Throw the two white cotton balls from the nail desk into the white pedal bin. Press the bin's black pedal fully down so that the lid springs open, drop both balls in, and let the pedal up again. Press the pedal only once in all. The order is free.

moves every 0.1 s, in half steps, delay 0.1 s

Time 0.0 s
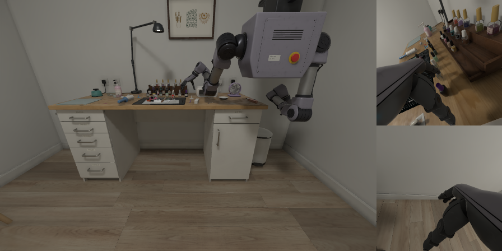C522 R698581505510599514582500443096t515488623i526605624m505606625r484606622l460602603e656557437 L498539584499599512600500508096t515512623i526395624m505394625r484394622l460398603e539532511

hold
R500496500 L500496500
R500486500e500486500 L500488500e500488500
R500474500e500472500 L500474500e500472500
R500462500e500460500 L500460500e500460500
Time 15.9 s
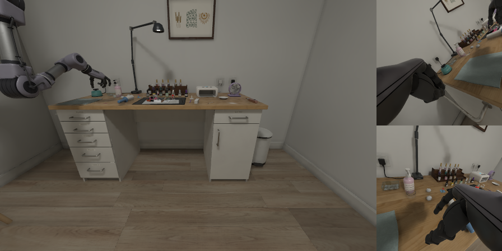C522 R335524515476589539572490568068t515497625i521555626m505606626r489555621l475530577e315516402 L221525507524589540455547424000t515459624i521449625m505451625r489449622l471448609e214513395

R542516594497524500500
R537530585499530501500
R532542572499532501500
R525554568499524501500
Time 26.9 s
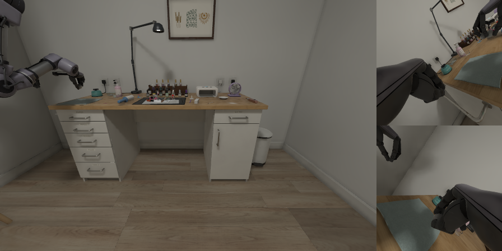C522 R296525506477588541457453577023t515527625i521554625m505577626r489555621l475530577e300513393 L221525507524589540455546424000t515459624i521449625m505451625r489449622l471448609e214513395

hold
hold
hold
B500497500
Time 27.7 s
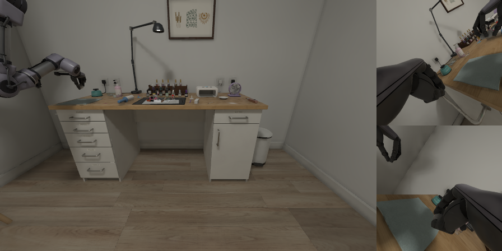C522 R300525506477588541457453577023t515527625i521554625m505577626r489555621l475530577e303513393 L224525507524589540455547424000t515459624i521449625m505451625r489449622l471448609e217513395

B500471501
B500466501
B500461501
B500458501
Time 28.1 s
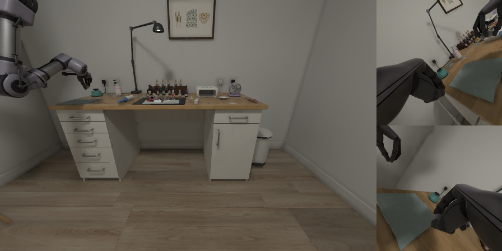C522 R314525506477588541457453577023t515527625i521554625m505577626r489555621l475530577e319513393 L239525507524588540455547424000t515459624i521449625m505450625r489449622l471448609e232513394

B500452502
B500449502
B500445502
B500441502
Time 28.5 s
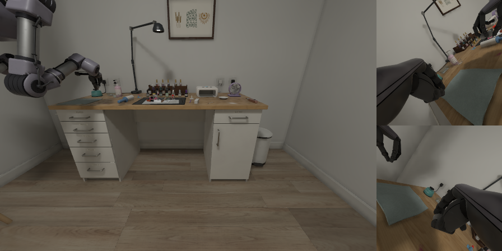C522 R331525506477588541456453577023t515527625i521554625m505577626r489555621l475530577e334513393 L256525506524589540456547423000t515459624i521449625m505450625r489449622l471448609e248513394

B501437503
B501435503
B500432503
B500430502
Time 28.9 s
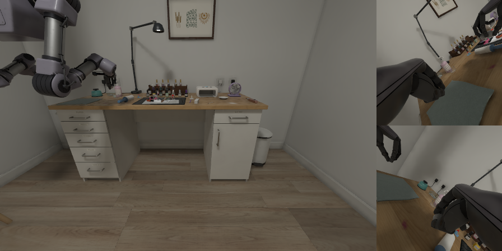C522 R357525507476588541456453576023t515527625i521554625m505577626r489555621l475530577e360513394 L282524506523589540456547423000t515459624i521449625m505450625r489449622l471448609e274513394

B500428502
B500424503
B500423503
B500423503
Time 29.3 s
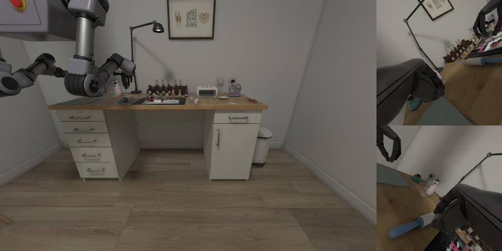C522 R391525507476588540455453576023t515527625i521554625m505577626r489555621l475530577e398513394 L316525506523589541457547423000t515459624i521449625m505450625r489449622l471448609e311513394

B501421503
B501423503
B500422503
B500422503
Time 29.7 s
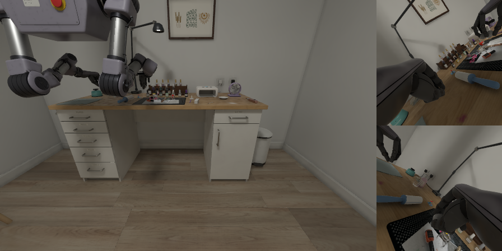C522 R422525508476588540454453575023t515527625i521554625m505577626r489555621l475530577e430513395 L347524507522589541458547422000t515459624i521449625m505450625r489449622l471448609e344513394

B500421503
B500425503
B500427503
B500427503
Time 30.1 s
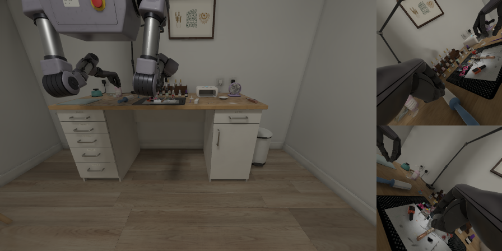C522 R453525509475588540454453575023t515527625i521554625m505577626r489555621l475530577e463513396 L377524507522589541458546422000t515459624i521449625m505451625r489449622l471448609e376513394

B501429503
B501431502
B500434502
B500437502
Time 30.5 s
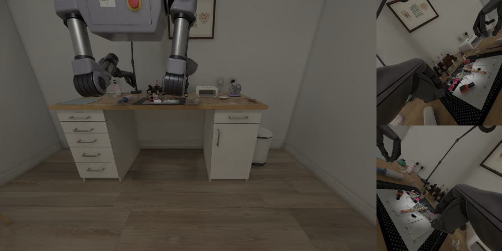C522 R478525510475588540453453575023t515527625i521554625m505577626r489555621l475530577e484513398 L402524508522589541459547422000t515459624i521449625m505450625r489449622l471448609e398513395

B500442503
B500446502
B500450502
B500453502
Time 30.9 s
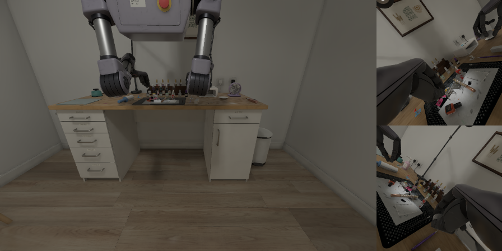C522 R504525511475588540453453574023t515527625i521554625m505577626r489555621l475530577e514513399 L428525508522589541459547421000t515459624i521449625m505450625r489449622l471448609e428513396

B500457502
B500463501
B500469501
B500473501
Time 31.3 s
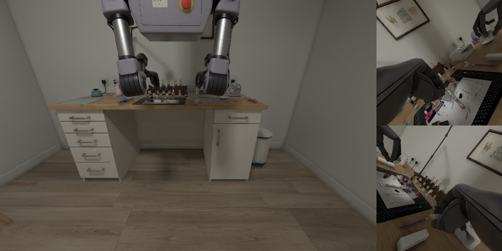C522 R518525512475588540452453574023t515527625i521554625m505577626r489555621l475530577e527513400 L443525509521589541460547421000t515459624i521449625m505450625r489449622l471448609e441513396

B500478501
B500483501
B500488500
B500493500
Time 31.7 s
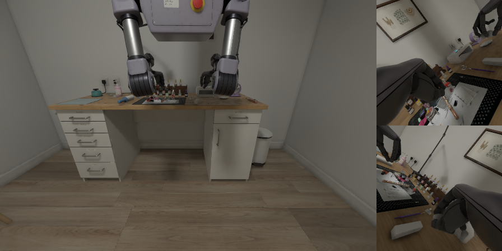C522 R526525513474588540452453574023t515527625i521554625m505577626r489555621l475530577e537513400 L451525509521589541460547421000t515459624i521449625m505450625r489449622l471448609e451513396

hold
B500496500
B500491500
R503500500 B499484501
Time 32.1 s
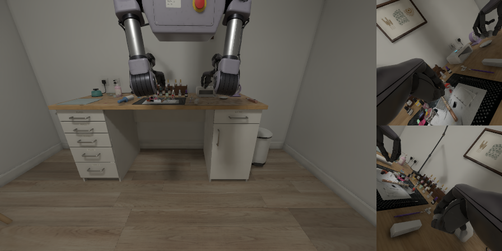C522 R528525513474588540452453574023t515527625i521554625m505577626r489555621l475530577e540513400 L453524509521589541460546421000t515459624i521449625m505451625r489449622l471448609e454513397

B498478501
B498473501
B498468501
B498464502
